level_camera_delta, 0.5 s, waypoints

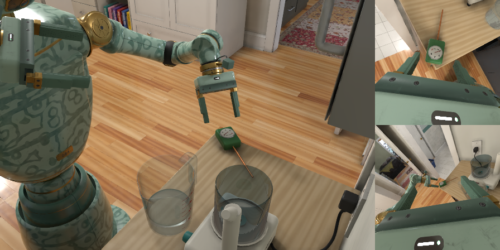R -197 265 533, 88 33 35, 26 29 -92, 110. L 87 576 767, 18 77 -62, -96 -1 -29, 84. Camera 642, -1 62 78, 100 2 0

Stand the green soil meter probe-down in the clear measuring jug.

R500500500 L511545485500498500500
